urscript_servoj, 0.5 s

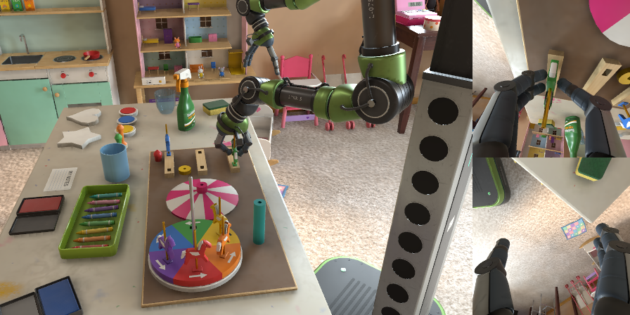R joints 2 49 28 -1 -116 -2, 650 -240 176, 2 0 -100, 100 0 2, 126, tips 0 -75 146, 12 74 147, -12 74 147. L joints 0 -21 106 -19 -50 -115, 409 207 79, 20 -30 -93, 65 75 -10, 16, tips 0 18 145, 12 -14 147, -12 -15 147. Torso joints 748. Base. Camera -336 1076 707, 56 -66 -50, -76 -65 0
servoj([0.0292, 0.8634, 0.4834, -0.0224, -2.0245, -0.0318]) # right
rq_move(0) # right
set_thumb([0.000, -0.075, 0.146]) # right
set_index([0.012, 0.074, 0.147]) # right
set_middle([-0.012, 0.074, 0.147]) # right
servoj([-0.0001, -0.3682, 1.8424, -0.3373, -0.8708, -2.0056]) # left
rq_move(224) # left
set_thumb([0.000, 0.018, 0.145]) # left
set_index([0.012, -0.014, 0.147]) # left
set_middle([-0.012, -0.015, 0.147]) # left
set_torso([0.748])
set_base([0.000, 0.000, 0.0000])

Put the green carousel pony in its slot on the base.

servoj([0.0292, 0.8640, 0.4820, -0.0224, -2.0237, -0.0317]) # right
rq_move(255) # left
set_thumb([0.000, 0.010, 0.144]) # left
set_index([0.012, -0.007, 0.145]) # left
set_middle([-0.012, -0.009, 0.146]) # left
set_base([0.000, 0.000, -0.0003])
